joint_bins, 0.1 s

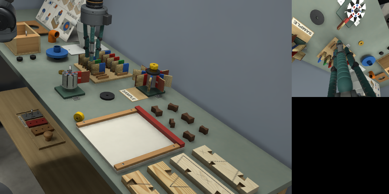R joints -1 20 18 108 -17 62 57, 531 -105 121, 0 -1 -100, -100 4 0, 30. Torso joints 710. Base. Camera -134 -1292 685, 56 68 -47, 81 -58 12

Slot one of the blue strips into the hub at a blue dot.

133 117 132 120 126 134 90 59 128 128 128 128
